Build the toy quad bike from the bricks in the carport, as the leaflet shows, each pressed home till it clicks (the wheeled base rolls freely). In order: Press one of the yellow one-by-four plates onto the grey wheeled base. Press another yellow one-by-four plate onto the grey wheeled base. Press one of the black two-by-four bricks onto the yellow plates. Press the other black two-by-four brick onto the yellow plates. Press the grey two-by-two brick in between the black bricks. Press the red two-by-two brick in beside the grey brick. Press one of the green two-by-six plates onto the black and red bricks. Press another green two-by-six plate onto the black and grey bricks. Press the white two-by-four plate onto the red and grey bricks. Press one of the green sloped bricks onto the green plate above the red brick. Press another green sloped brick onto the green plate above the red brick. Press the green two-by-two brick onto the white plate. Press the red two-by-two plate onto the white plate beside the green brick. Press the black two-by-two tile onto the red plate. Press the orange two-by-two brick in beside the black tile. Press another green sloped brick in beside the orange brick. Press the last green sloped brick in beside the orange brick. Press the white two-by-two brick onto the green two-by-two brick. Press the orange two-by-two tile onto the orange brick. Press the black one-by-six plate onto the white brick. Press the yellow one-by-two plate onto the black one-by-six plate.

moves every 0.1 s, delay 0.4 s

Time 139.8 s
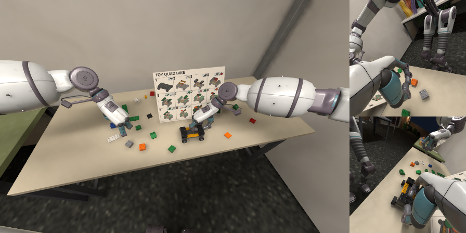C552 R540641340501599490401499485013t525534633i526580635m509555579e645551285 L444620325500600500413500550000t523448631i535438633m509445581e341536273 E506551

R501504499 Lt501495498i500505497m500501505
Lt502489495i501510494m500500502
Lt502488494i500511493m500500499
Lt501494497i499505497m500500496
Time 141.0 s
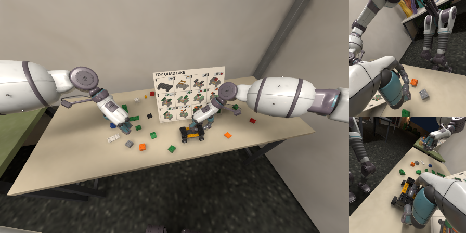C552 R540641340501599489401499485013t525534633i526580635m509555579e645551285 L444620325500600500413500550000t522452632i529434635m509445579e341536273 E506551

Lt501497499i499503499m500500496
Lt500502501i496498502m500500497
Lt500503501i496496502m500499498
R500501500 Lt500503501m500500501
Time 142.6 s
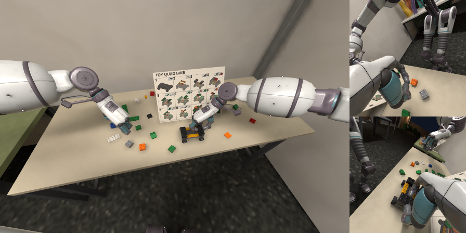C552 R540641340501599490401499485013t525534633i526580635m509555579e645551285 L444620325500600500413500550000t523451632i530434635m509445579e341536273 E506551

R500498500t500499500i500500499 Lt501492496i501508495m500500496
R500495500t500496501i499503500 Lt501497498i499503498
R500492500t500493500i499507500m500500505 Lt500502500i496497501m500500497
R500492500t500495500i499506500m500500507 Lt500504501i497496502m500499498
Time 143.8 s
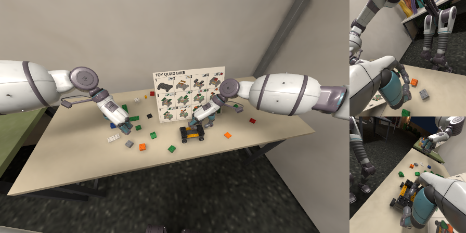C552 R540636340501599490401499485023t525528633i525589635m509554591e645549285 L444620325500600500413500550000t523450631i530435634m509445583e341536273 E506551

R499500500503500501500i501495500 Lt500503501i498497501m500499498
R500500499502500501500i501495500e502497498 Li499498501m500500502
Rt500502500i501495500 Lm500500504
R500500500502500501500i500495500 Lt502495498i501505498m500501505
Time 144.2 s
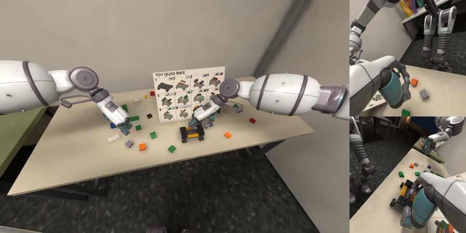C552 R540637340501599490401499485022t524529633i525588635m509554593e645549285 L444620325500600500413500550000t523449631i531436634m509445579e341536273 E506551

R499501500503500502500t499502500i500495500 Lt502489495i501510494m500500502
R499501500503500502500t499503500i500495500 Lt503488494i501511493m500500499
R499500499503500502500t500504500i501495500 Lt501494498i500505497m500500496
R499500499504500502500t500504500i500495500 Lt500499500i497500500
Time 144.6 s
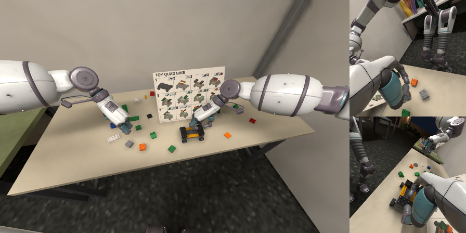C552 R540637340500600492401498485014t525533633i526581635m509554593e646548284 L444620325500600500413500550000t523452632i529434635m509445581e341536273 E506551

R499500499503500502500t500503500i500495500 Lt500503501i495496502m500500497
Rt500503500i501495500 Lt500503501m500499500
Rt500504500i501495500 Lm500500503
R500503500t500504500i500495500 Lt501498499i501502499m500500505
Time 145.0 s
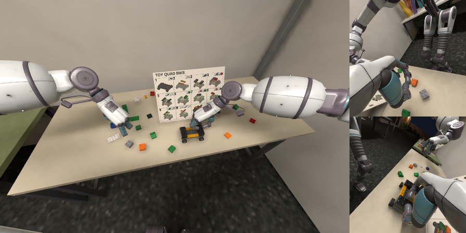C552 R539637340497600497401496484007t524537633i527574635m509554593e647549282 L444620325500600500413500550000t523449631i533437633m509445580e341536273 E506551

R500506500t500505500i500496500 Lt502493496i502507496
R500508500t500505500 Lt502489494i502511493m500499500
R500509500t500505500 Lt501492496i500507495m500500496
R501511500t500504500 Lt501497499i497501500
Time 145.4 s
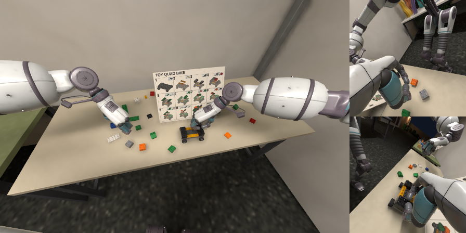C552 R539637340496600499401495484000t524541633i528568636m509554593e648550281 L444620325500600500413500550000t523452632i529434635m509445581e341536273 E506551

R501513500t500503501 Lt500502501i495496502m500500497
R501515500t500503501 Lt500504501i497496502m500499498
R501516500 Lm500500502
R502518500500500500500t500503501 Lm500501504
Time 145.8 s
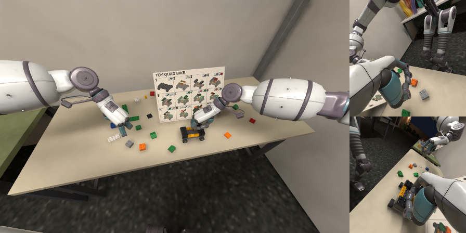C552 R539638340495600499401495484000t524547632i528564634m509554593e648551281 L444620325500600500413500550000t523449630i534438633m509445580e341536274 E506551

R502519500 Lt502495498i501505497m500501505
R502520500e499505501 Lt502489495i501511494m500500502
Lt502488495i500511494m500499499
Lt501492496i500507496m500500496
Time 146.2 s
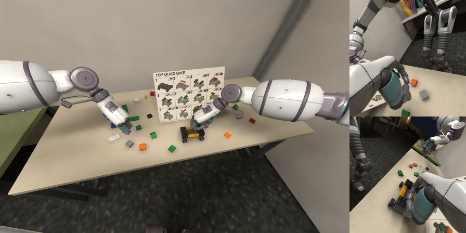C552 R539639341495600499401495485000t524549632i528565633m509554593e648552282 L444620325500600500413500550000t523452631i530433635m509445580e342536274 E506551

R502519500t500501502i499503503 Lt501497499i499502499m500500496
R502516500t500497502 Lt501502501i500498501m500500497
R502514500t501501500i500498501m500500498 Lt500503501i498496501m500499498
R502511500t501506498i501493499m500499496 Lt500503501i499498501m500500502
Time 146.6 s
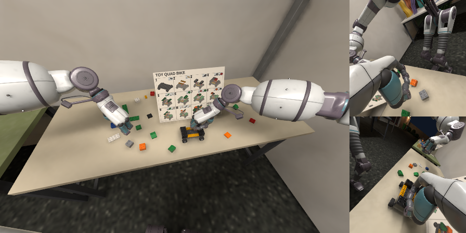C552 R539639341495600499401495485000t524550631i528565632m509554593e648551282 L444620325500600500413500550000t522449631i530436633m509445582e342536274 E506551

R501508500t502510496i502491497 Lm500500504
R501505500m500500496 Lt502495498i501505498m500501505
R501503499m500500496 Lt502489495i501510494m500500502
R501501499m500500496 Lt502488494i500511493m500500499
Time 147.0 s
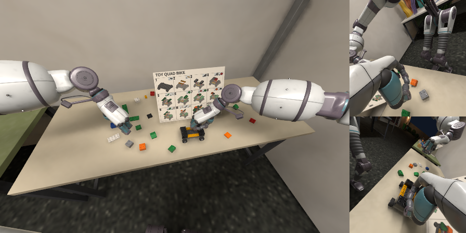C552 R539639340495600499401495485000t524550630i528565632m509554592e648551282 L444620325500600500413500550000t523451631i530433634m509444578e341536274 E506551

R500499499i500491496m500500496 Lt501493496i500507496m500500496
Rt502510495m500500496 Lt501498499i499503499
Rm500500496 Lt501502501i499499501m500500497
Rt501511495i496493497m500500496 Lt500504501i498497501m500499498
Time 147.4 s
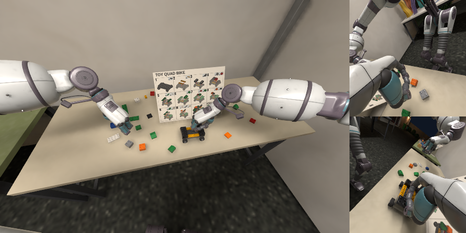C552 R539639340496600499401495485000t524551631i531564632m509554587e648551281 L444619325500600500413500550000t523449631i531436633m509445583e341536273 E506551

Rm500501497 Lm500500502
R500500500t502511495i497492496 L499504500i500498501m500500504
R500497500t503512494i501490494m500502499 L495516500t501506501i499493501m500501506
R500496500 L494522501t500515502i497482501m500500507
